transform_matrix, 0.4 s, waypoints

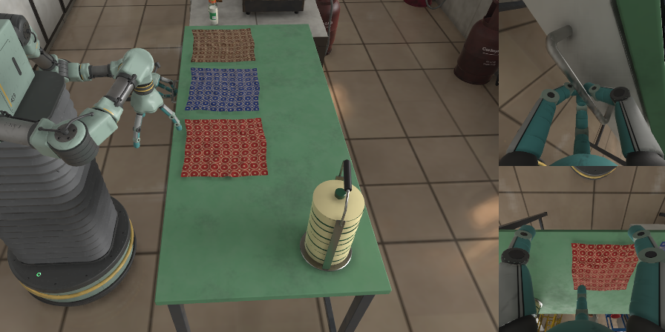R 524 -103 1001, 0 0 -100, 50 87 0, 142, tips 0 -82 147, 71 41 146, -71 41 147. L 512 463 707, 82 0 -57, 57 0 82, 0, tips 0 11 145, 5 -3 145, -5 -3 145. Base. Camera 771 -1046 1847, 4 67 -74, 100 -5 1
right matrix: -0.869 0.496 -0.002 0.524 0.496 0.869 0.001 -0.103 0.002 0.000 -1.000 1.001; gripper: 0.142; thumb: 0.000 -0.082 0.147; index: 0.071 0.041 0.146; middle: -0.071 0.041 0.147
left matrix: -0.006 0.572 0.820 0.512 1.000 0.004 0.004 0.463 -0.001 0.820 -0.572 0.707; gripper: 0.000; thumb: 0.000 0.011 0.145; index: 0.005 -0.003 0.145; middle: -0.005 -0.003 0.145
base: 0.000 0.000 0.000

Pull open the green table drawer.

right matrix: -0.869 0.496 -0.002 0.524 0.496 0.868 0.004 -0.103 0.003 0.002 -1.000 1.002; index: 0.070 0.040 0.147; middle: -0.071 0.041 0.146
left matrix: 0.002 0.569 0.822 0.502 1.000 -0.002 -0.001 0.464 0.001 0.822 -0.569 0.709; gripper: 0.030; thumb: 0.000 -0.014 0.130; index: -0.024 0.014 0.117; middle: 0.024 0.014 0.117
base: 0.000 -0.001 0.001
